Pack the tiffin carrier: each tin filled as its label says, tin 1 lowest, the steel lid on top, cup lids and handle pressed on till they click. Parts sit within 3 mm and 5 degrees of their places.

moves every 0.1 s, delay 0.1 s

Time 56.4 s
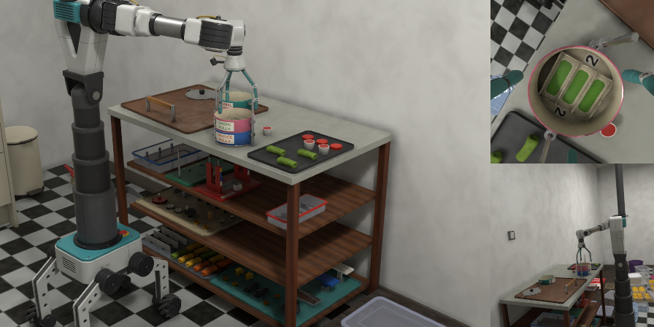C523 R491706897497600498565503576143t500422700i569539700m433539699e475622809

R533438463493503507500t500512500i490495500m511494500
R540449454492503507500t500512500i490494500m511494500
R547469447491503508500t500512500i490494500m511494500
R550488444491504508500t500510500i490494500m505497500
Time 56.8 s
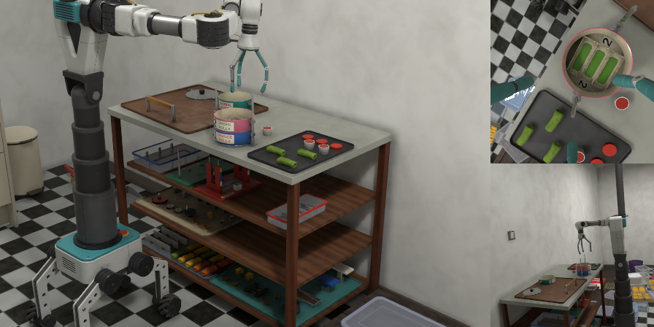C523 R503688882489599490567515573113t500438700i556532700m446531699e473619806

R548514444491504508500t500505500i496498500m505497500
R544535449491504507500t500503500i496498500m503498500
R536555459492503506500t500503500i496498500m505497500e509508514
R528566469492503505500t500509500i489494500m510494500e513509522
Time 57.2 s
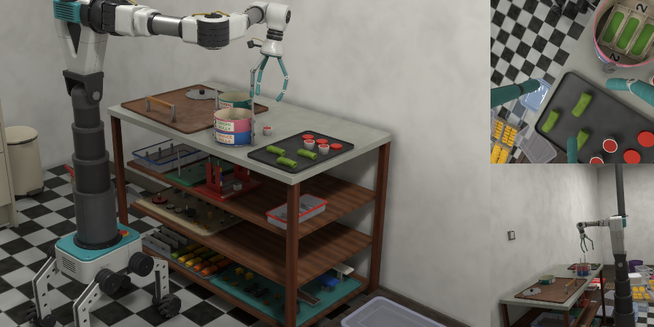C523 R519697864478596481568529568100t500444700i549529700m452528699e474620808

R518572479493502505500t500501500i499500500m501499500e514513527
R511571487494502504500t500498500i501501500m498501500
R505559493496501503500t500495500i504502500
R502542497497501501500
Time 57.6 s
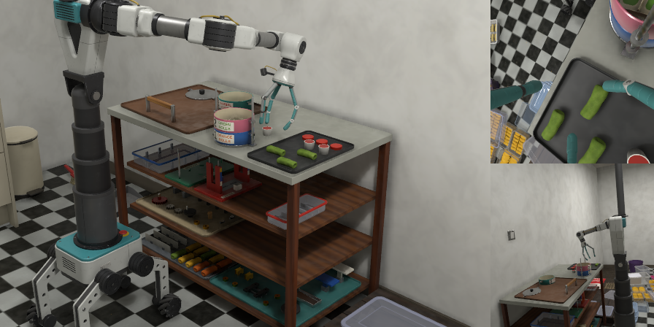C523 R524721858471592475567538563096t500445700i547528700m453527699e478625817

R499523499
hold
R498501500
hold
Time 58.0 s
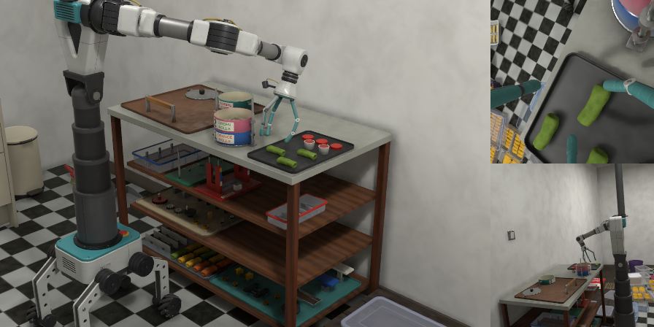C523 R524727857471592473567539562097t500445700i547528700m453527699e479627819

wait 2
R498506500
R498515500500499500500
R497525499500498500500
R498530499
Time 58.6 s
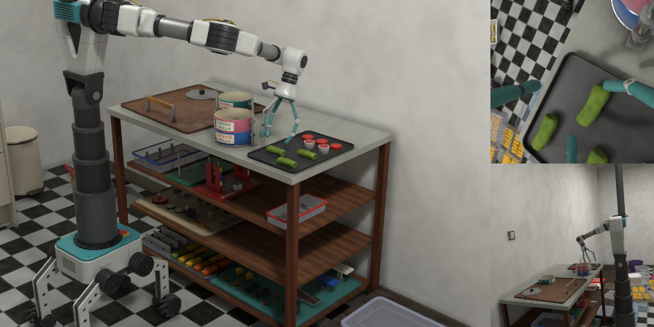C523 R524730857471592473567539563097t500445700i547528700m453527699e480629821

R498528499
R498523500t500503500i498499500m503498500
R499513500t500505500i496497500m505497500
R499506500
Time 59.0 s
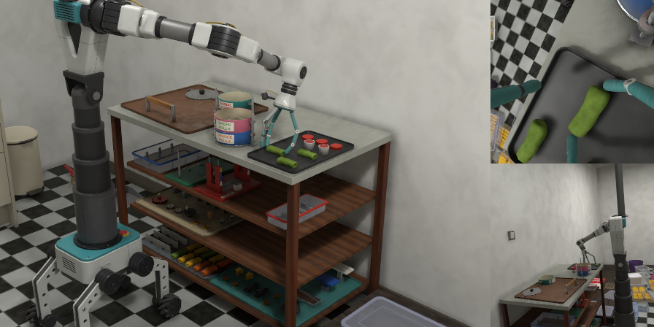C523 R524740857471592473566539564095t500446700i547527700m454527699e480632823

Rt500505500i496497500m504498500
R499499501t500505500i496498500m504498500
R499499502t500503500i496498500m504498500
Rt500503500i495498500m505497500
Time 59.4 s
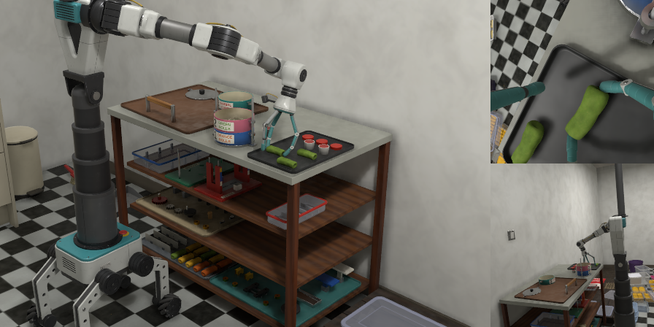C523 R524741857472592473566539564084t500453700i543524700m458524699e481632824

R499499501t500501500i499500500m501500500
Rt500504500i496498500m504498500
Rt500499500i498500500m502500500
Rt500499500m502500500
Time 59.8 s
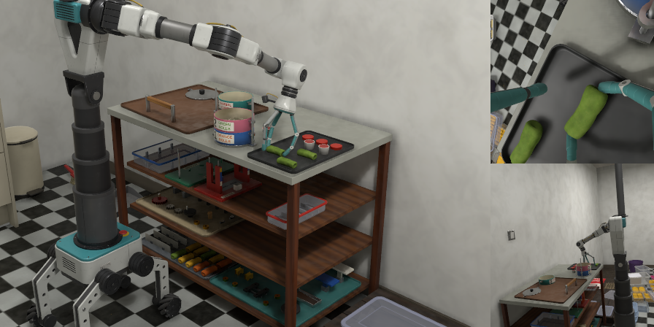C523 R525741857472592473566539564080t500456700i541523700m459523699e481632824

Ri498500500
R499498500i497500499m502501500
hold
R499497500m503501500
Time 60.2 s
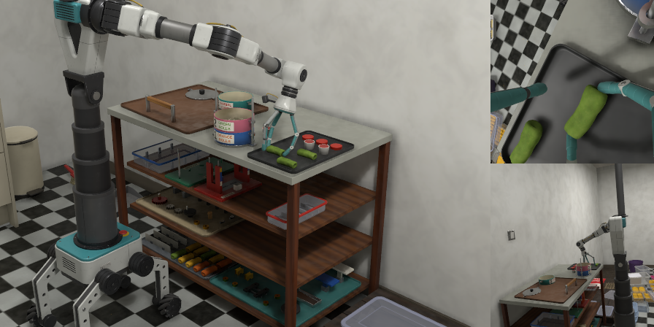C523 R525741857472592473566539564081t500454700i541523699m459523700e481632824

R498488500i497500500
R498476500m503500500
R498456500
R498440500m503499500
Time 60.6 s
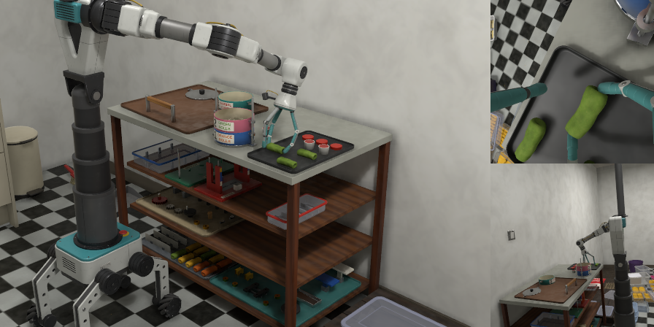C523 R525735857472592473566539564081t500454700i541523699m459524700e480630822

R499427500i496499500e496478485
R497422501
R492421505500499500500m504499500
R484423509500498500500
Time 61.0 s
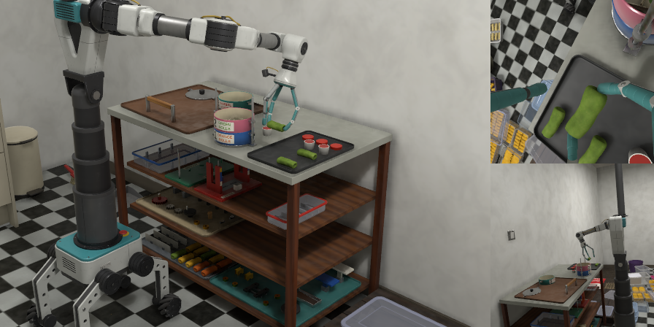C523 R524710858472592474567538564080t500454700i540523699m460524700e478623815

R472429517499497501500m504498500
R461437525499496501500
R450451534499496501500
R442463539500496501500m503499499
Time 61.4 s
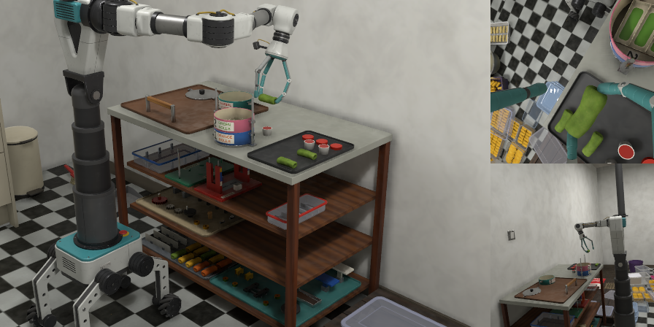C523 R513688865474592472564538567079t500454700i540523699m460523700e476619812

R437477542500496501500
R435488543500496501500
R436500543500497501500e508498514
R441508540500497501500e509498517
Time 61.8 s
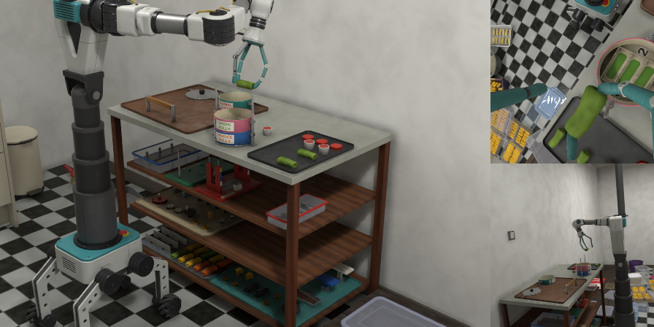C523 R492683880475592471560538570079t500454700i540523699m460522699e478618815

R454514530m503500500
R469515519
R484511509
hold
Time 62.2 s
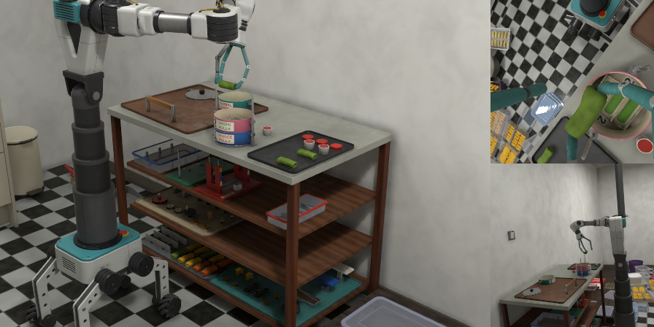C523 R480688888475592470559539571079t500454700i540523699m460523699e480618820

hold
hold
hold
hold
hold
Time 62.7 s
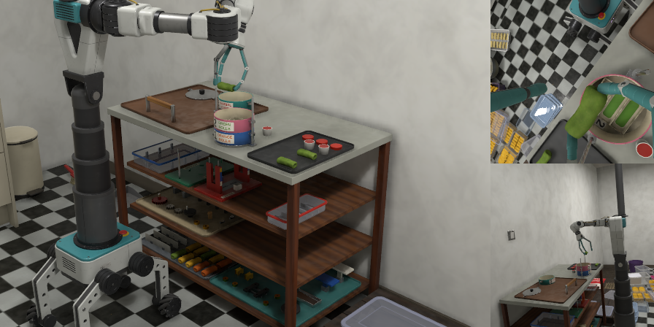C523 R479688888475592470559539571079t500454700i540523699m460523699e480618820

R499498500
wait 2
R499508500
R499519499
R499537499
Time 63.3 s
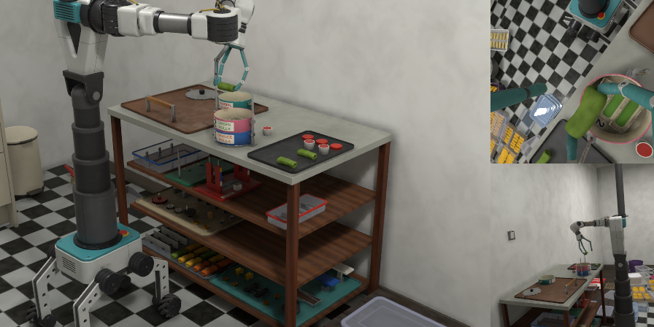C523 R480691888475592470559539571079t500454700i540523699m460523699e480619820

R499551500
R498562500
R498564500
R498556500
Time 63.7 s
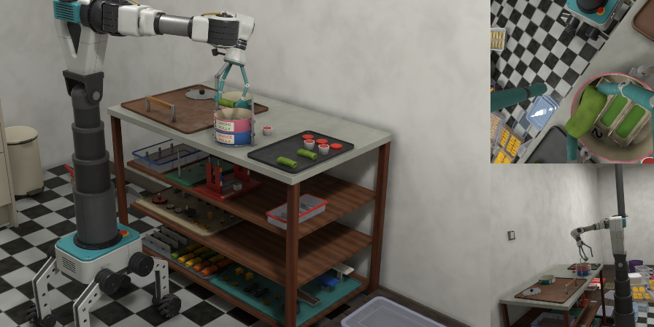C523 R480710888474592470559540571079t500454700i540523699m460523699e481624822

R498543499
R498531500e501506504
R499522500t500497500i499501500m501501500
R499512500t500493500i504504500m496504500
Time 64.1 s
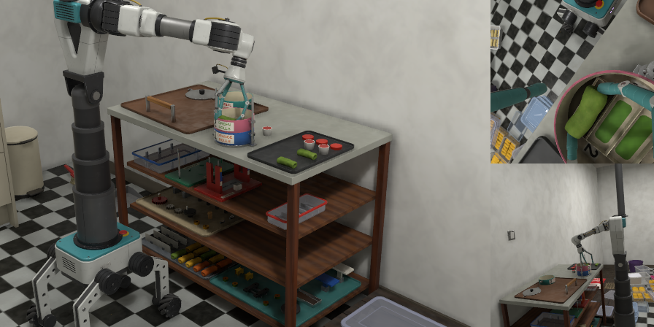C523 R480724888474592470559540571080t500453700i540523700m460523699e481627824

R498504499i505504500m495504500
R497500498i505503500m495504500
R496499497i503502500m497502500
Ri502500500m498500500
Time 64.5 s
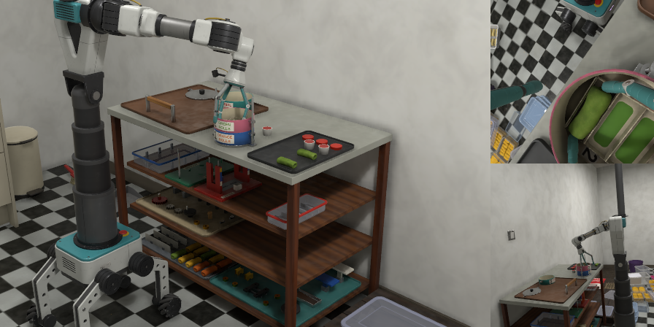C523 R479725887475592470559539571094t500447700i546527700m455528699e481628824

R498499499i500499500
Ri500499500
hold
Rm498499500
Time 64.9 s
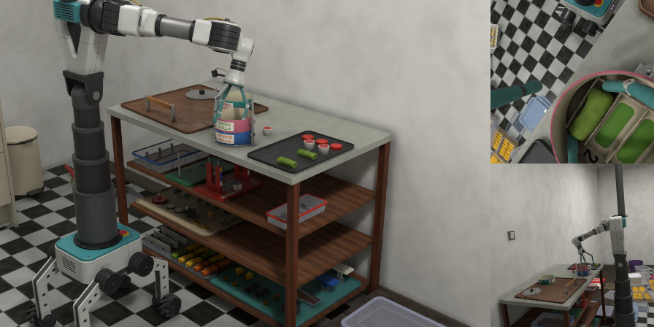C523 R479725887475592470559539571094t500447700i546527700m454526699e481628824

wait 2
R498488500
R498476500
R499456500m500501500
R500442499
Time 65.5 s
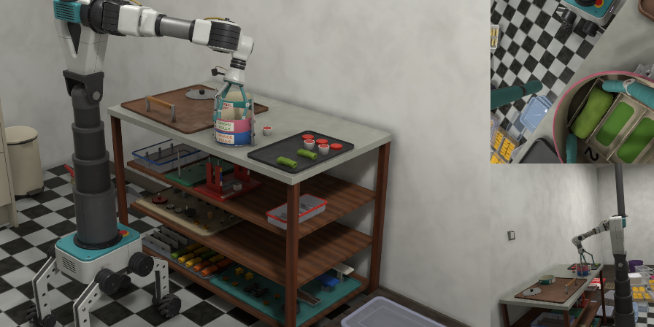C523 R479721887475592470559539571094t500447700i546527700m453526699e480626822

R504436494
R511440486
R525457471499500500500
R538476457t500498500i501501500m499501500
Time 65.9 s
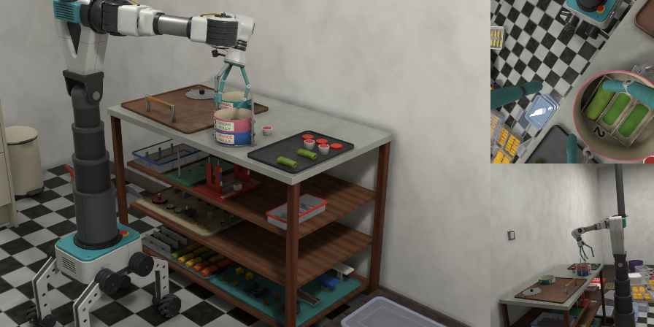C523 R482701885475592471559538571094t500447700i546527700m453527699e478621816

R547495448498501501500
R550508444498502502500t500498500
R550517444497503502500i501500500
R550523445497503501500
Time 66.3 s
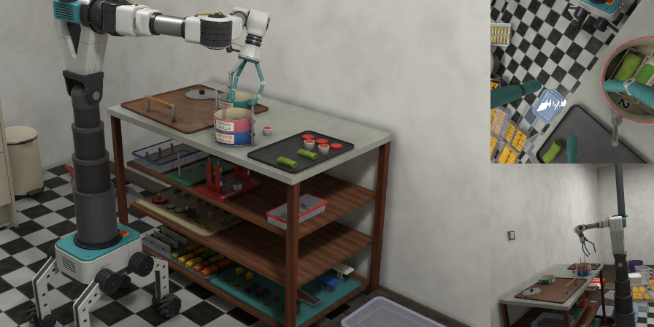C523 R498699867473591470559541569097t500445700i547528700m453527699e474621808

R549527446497502501500
R548530446497502501500
R547533447498502501500e505505508
R546535449498503501500e508506515
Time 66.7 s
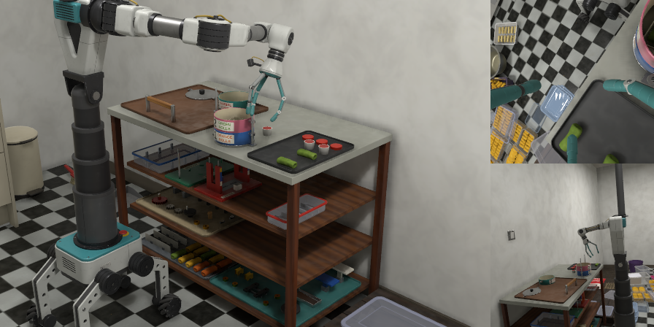C523 R515709849469590468561544566097t500445700i548527700m453528699e474623808

R543536452498502500500
R538536457498502500500
R528531468
R518524479
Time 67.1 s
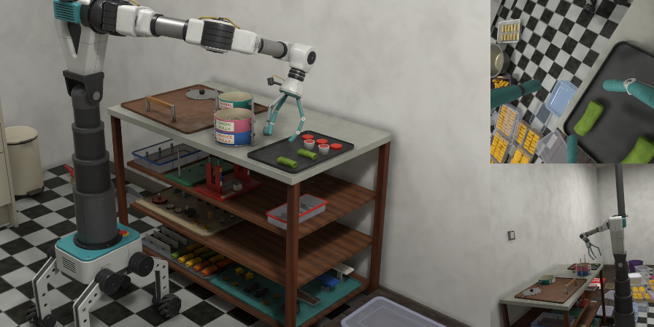C523 R530721833466588467562547563097t500445700i548527700m453528699e478626815

R508514490
R502505496
hold
hold
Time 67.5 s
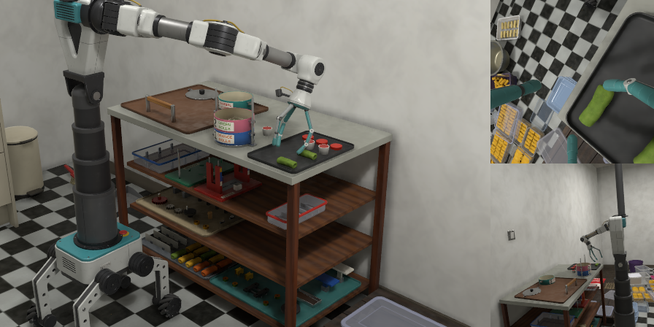C523 R534727829467588467562547563097t500445700i548527700m453528699e478628817

hold
hold
R498498501
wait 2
R497506500499501500500
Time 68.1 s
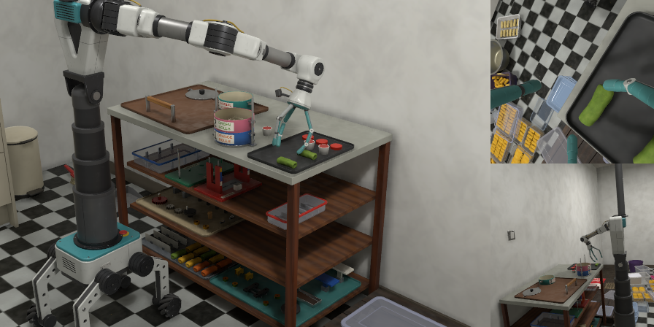C523 R534727829467588467562547563097t500445700i548527700m453528699e478627817

R496515500499502500500
R496525500
R497530500500502500500
R497528500
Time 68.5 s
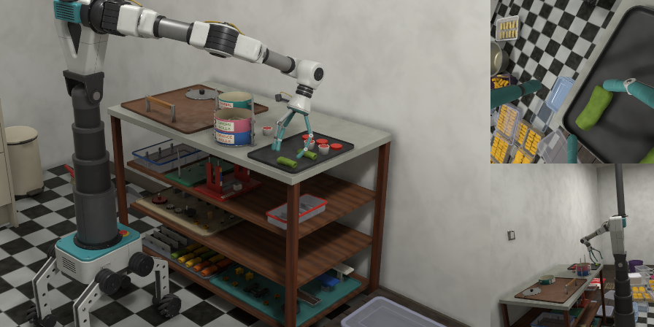C523 R533734829466588467563547561097t500445700i548527700m453528699e479630820

R498522500t500503500i498499500m502498500
R499513500t500505500i496498500m504497500
Rm504497500
R499501501t500505500i496498500m505498500
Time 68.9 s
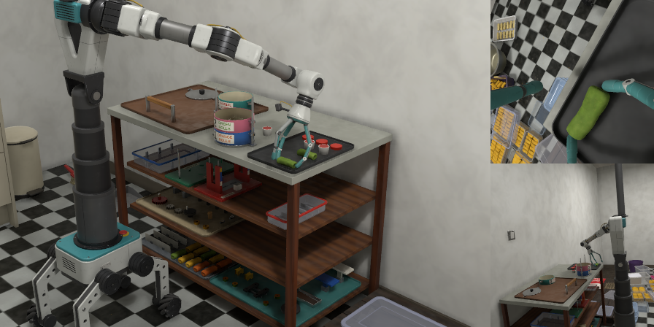C523 R533740829466588467563547561090t500449700i545526700m456525699e480633823

Rt500505500i496498500m505498500
R499499502i496498500
Rt500503500i496498500m504498500
R499499501t500503500i495498500m505498500
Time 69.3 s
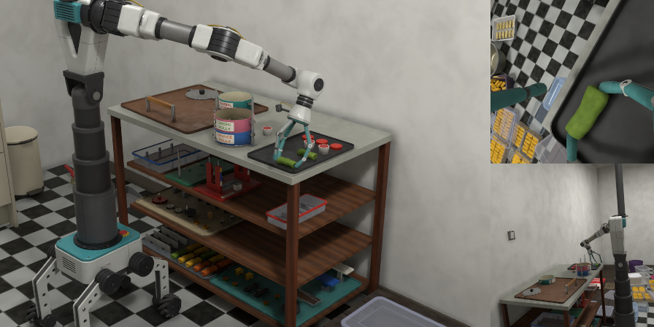C523 R534741829466588467564547561082t500454700i542524700m459523699e480634823

Rt500501500i499500500m501500500
Rt500499500i498499500m501500500
hold
Ri497500500m502500500
